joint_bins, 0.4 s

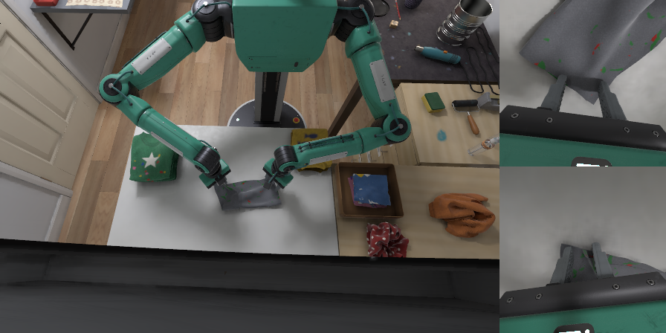R joints 77 50 -96 106 -104 69 -162, 564 -222 19, 9 11 -99, -66 75 3, 29. L joints 70 21 -88 98 66 -77 -148, 559 -10 16, 12 -15 -98, -71 -71 3, 48. Torso joints 597. Base. Camera 865 -86 970, -37 -2 -93, -2 100 -1

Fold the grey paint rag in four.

127 128 127 128 127 128 128 36 128 128 128 128 128 128 128 112 128 128 128 128
